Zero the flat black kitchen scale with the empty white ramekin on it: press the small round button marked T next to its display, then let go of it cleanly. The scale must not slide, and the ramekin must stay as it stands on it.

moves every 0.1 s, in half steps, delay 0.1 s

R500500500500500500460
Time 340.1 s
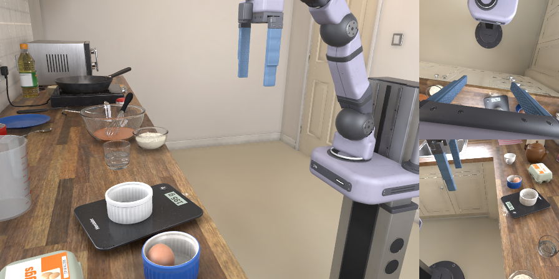C518 R527529443500600500532500405128e584497476

R487506494500500502460
R467518485499500504460
R444532476497500507460
R425540469496500511460
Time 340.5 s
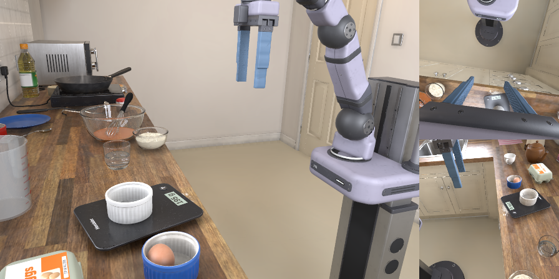C518 R521532440497600499532500405074e581499474

R414548464496500513460
R409554461496500515460
R407558461496500515465
R410562463494500515500
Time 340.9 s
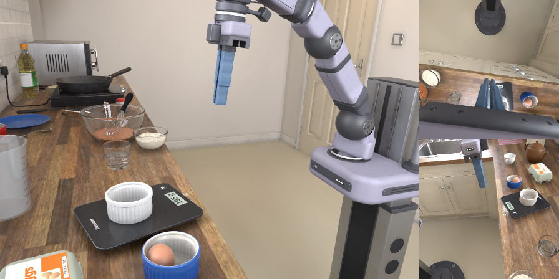C518 R502544432487599496532500405000e570507469

R412566463494500515500
R416568464494500515500
R420576465494500517500
R427582470496500517500
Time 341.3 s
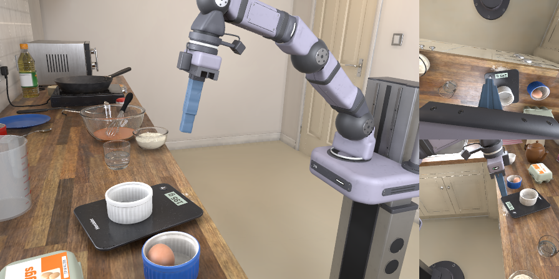C518 R484560424477597492532500405000e563515465

R440582477496500515500
R453580481496500513500
R470568488496500511500
R485554492495500509500
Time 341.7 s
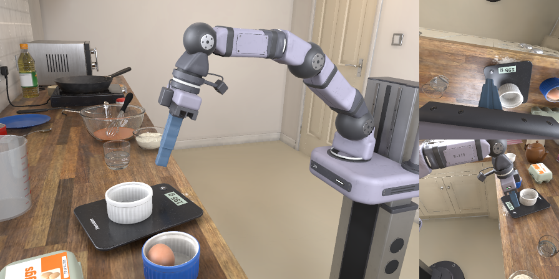C518 R473577419469594490532500405000e562517465

R493538497497500507500
R498524500
R500512500
R500504500
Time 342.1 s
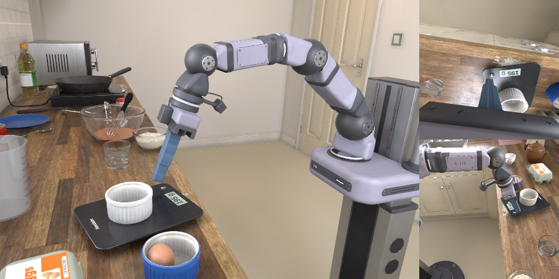C518 R472583419466593488532500405000e563515465

hold
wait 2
R504504497
R505506495
R505506495
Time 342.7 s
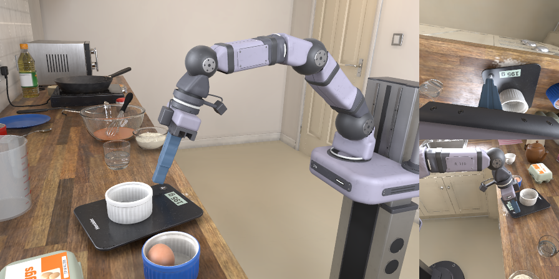C518 R473584419466593488532500405000e564515465

R503508495
R502510498
R502510498
R500510498
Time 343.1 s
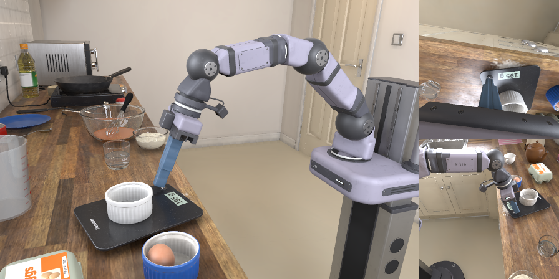C518 R474586418466593488532500405000e564515465

R500508500
R500508500
R500508500
hold
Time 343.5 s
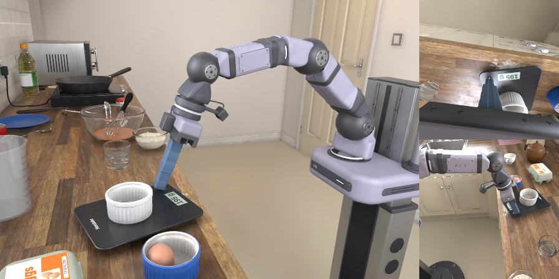C518 R474587418466593488532500405000e564515465

hold
R500492500
R502476502502500500540
R504452501500500500540
R508432503500500500540
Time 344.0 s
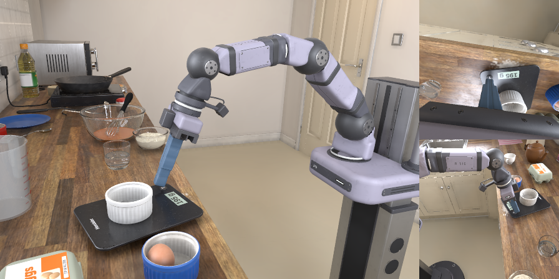C518 R474582418466593489532500405000e565514465

R517420506500500500540
R527420508500500500540
R532428509500500500540
R532446511500500500540
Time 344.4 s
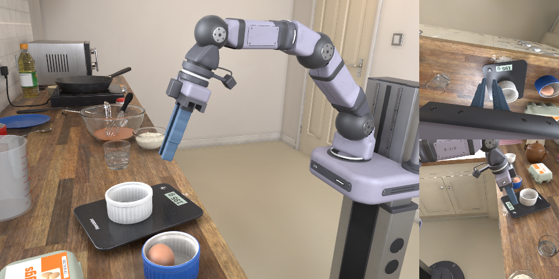C518 R479565420466593488532500405040e569510467

R524466509500500500540
R515480506500500498540
R506492501500500498540
R502498500500502500530
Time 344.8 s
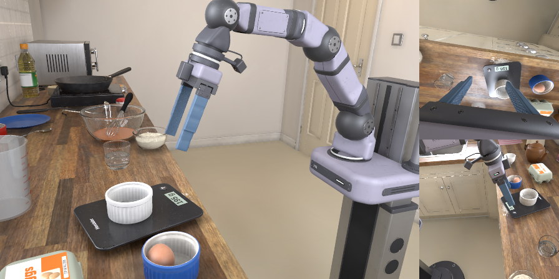C518 R483560421466593488532500405121e572507468

hold
hold
hold
hold
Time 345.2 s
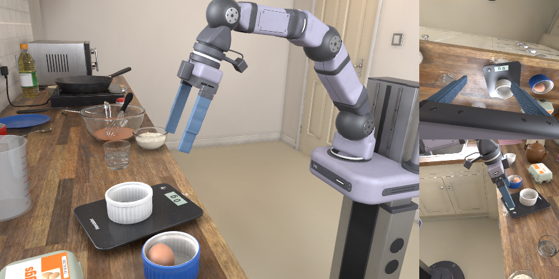C518 R483560421466593489531500405127e572507468

hold
hold
hold
hold
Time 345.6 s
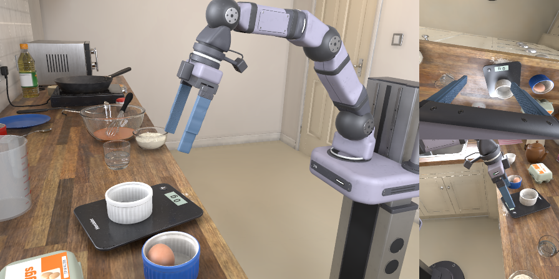C518 R483560421466593489531500405127e572507468

hold
hold
hold
hold
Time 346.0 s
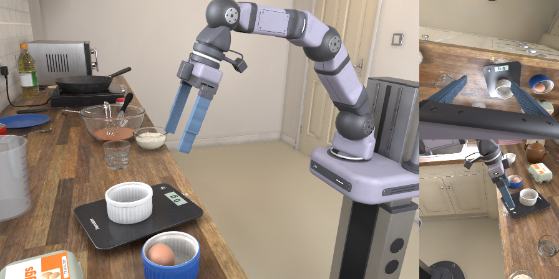C518 R483560421466593489531500405127e572507468

done
